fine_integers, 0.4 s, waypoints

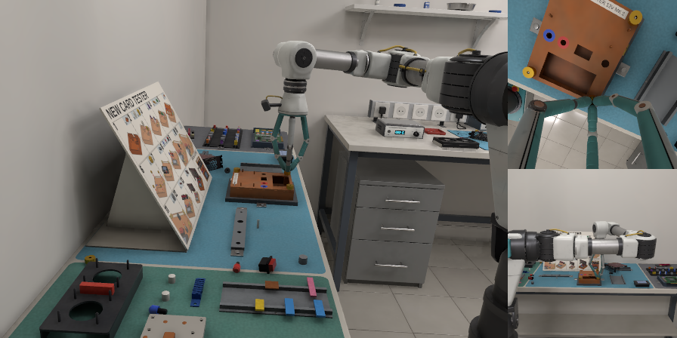R 327 -496 60, 0 0 -100, -28 -96 0, 3, tips 0 -8 200, 7 4 200, -7 4 199. Base. Camera 647 548 398, -20 -93 -31, -98 19 6
32748,-49553,6016,-31097,4377,6,350,0,-825,19961,712,385,19962,-695,416,19949,0,0,0

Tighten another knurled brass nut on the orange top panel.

32751,-49535,6017,-29287,-11284,43,407,0,-846,19968,714,397,19969,-764,462,19999,0,0,0
